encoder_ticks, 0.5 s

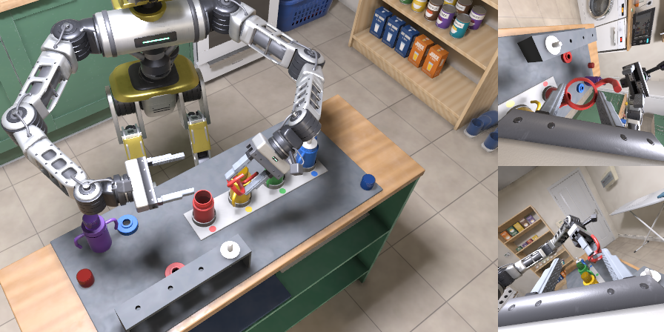R joints 83 33 -81 63 -8 61 -68, 570 -40 299, 0 100 0, 94 0 -35, 76. L joints 81 35 -68 68 -60 67 13, 585 89 233, 14 -81 -57, -28 -59 76, 57. Torso joints 390. Base. Camera 1234 -151 1185, -57 23 -79, 33 94 4
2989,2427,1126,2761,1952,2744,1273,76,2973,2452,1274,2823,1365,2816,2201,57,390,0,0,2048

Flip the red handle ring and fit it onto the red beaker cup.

2987,2427,1126,2762,1952,2744,1272,76,2835,2416,1394,2897,1591,2618,2301,47,391,0,0,2048
